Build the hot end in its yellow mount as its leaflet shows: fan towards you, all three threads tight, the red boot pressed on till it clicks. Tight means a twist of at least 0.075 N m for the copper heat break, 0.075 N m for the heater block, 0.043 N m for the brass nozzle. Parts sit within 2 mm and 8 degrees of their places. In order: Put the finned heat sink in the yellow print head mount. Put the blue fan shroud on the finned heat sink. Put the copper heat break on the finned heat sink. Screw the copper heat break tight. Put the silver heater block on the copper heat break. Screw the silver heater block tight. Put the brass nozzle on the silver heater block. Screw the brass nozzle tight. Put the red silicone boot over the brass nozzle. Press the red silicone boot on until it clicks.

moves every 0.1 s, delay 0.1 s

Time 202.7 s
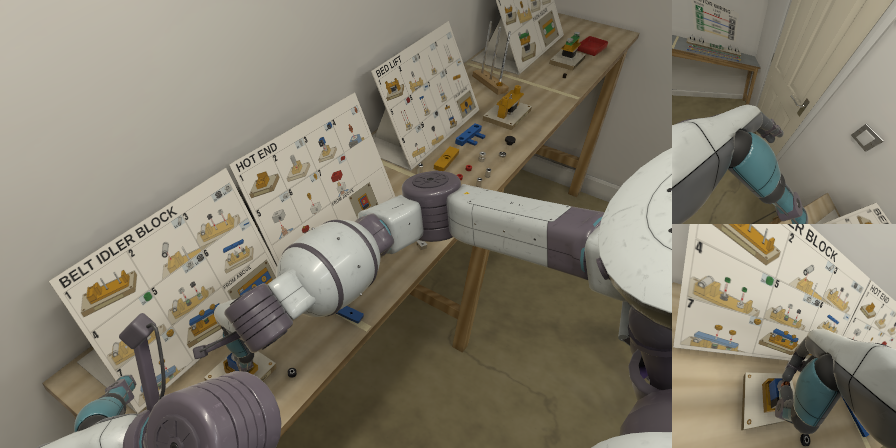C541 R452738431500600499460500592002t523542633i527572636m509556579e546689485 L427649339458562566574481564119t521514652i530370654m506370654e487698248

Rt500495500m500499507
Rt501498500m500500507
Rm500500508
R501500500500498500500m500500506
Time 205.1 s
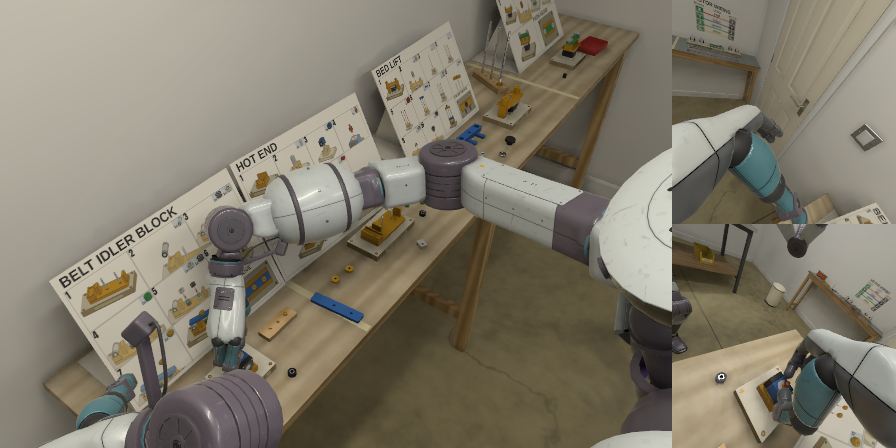C541 R450738431499600499509500400008t524538633i526579636m509554593e546678490 L427649339458562566574481565119t521514652i530370654m506370654e487698249

R500499497501440499500t500503500i501496500
R501499498502440499500t500505500i501495500e456485453
R502501499502454498500i501495500
R500499500502477498500t500503500i500495500
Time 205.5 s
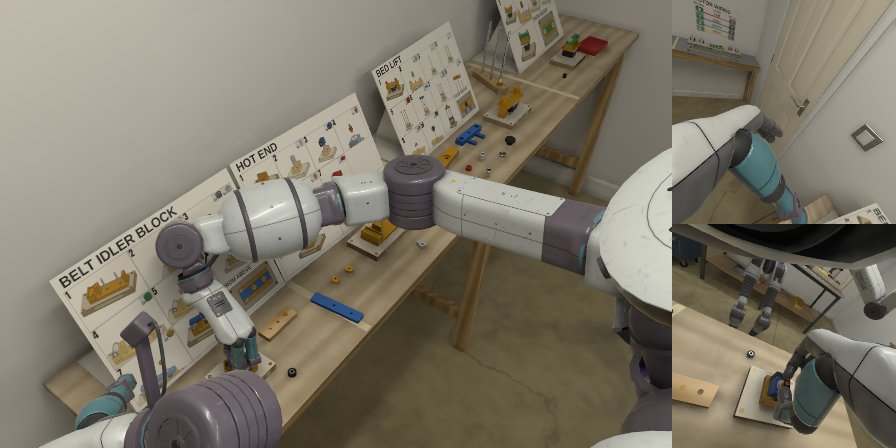C541 R451738430498600498579500438003t524541633i527574636m509554593e531674474 L427649338458562566574481565119t521514652i530370654m506370654e487698248

Rt500502500i500495500
Rt500499500i500499500
R500500500501506500500t500502499i501497498m500500498
R499500499501517500500t500505497i501495496m500499496
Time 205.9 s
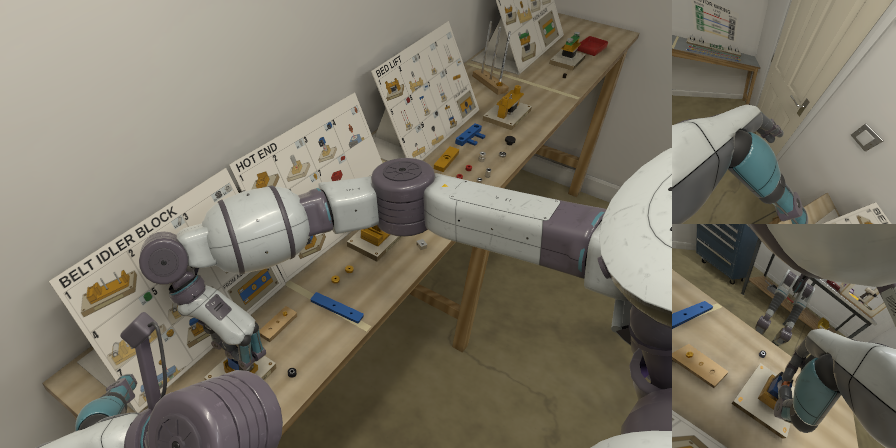C541 R451738430500600499585500447001t524542633i527571636m509554593e530674472 L427649339458562566574481564119t521514652i530370654m506370654e487698248

R499500500501532500500t501507496i501493496e518506522
R499500501500545500500i501494497m500500496
R500500503499554501500t501508497i501493497m500500496e540508543
R500500503499557501500m500500496
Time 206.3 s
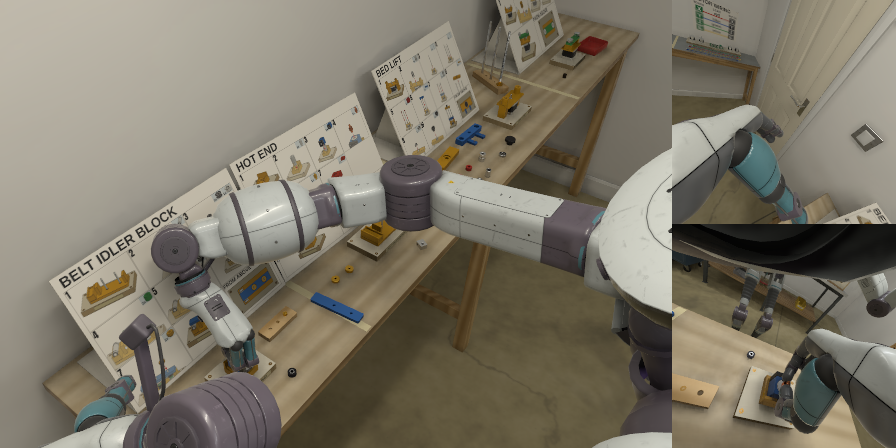C541 R450738430501600501551501414000t524543632i527570635m509554588e539677483 L427649338458562567574481564119t521514652i530370654m506370654e487698248

R500499503499557501500m500500496e549504544
R500500501498555502500m500500496e549499541
R500499501498551502500e544487536
R501499501498545502500m500500497
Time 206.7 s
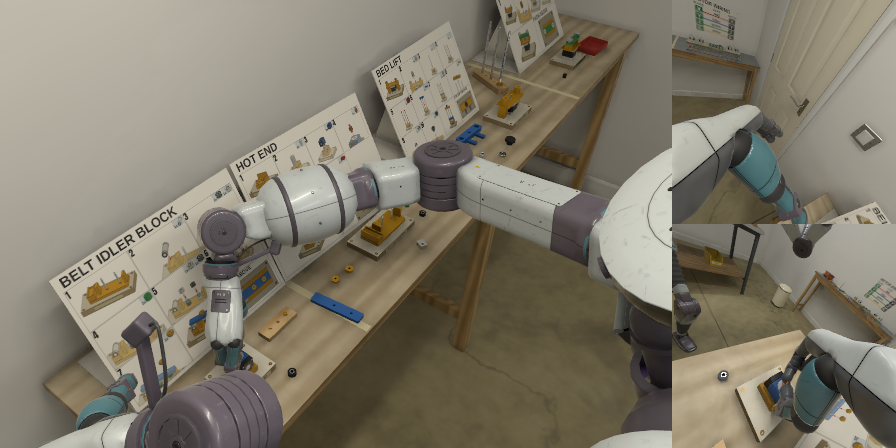C541 R450738431501600502476502403000t523544632i527570635m509554583e556675499 L427649339458562567574481564119t521514652i530370654m506370654e487698248

R501500501499540502500
R501500501499537502500t502507498m500501498e522484517
R500499501499536502500
R501500501499534502500m500502499e515499509
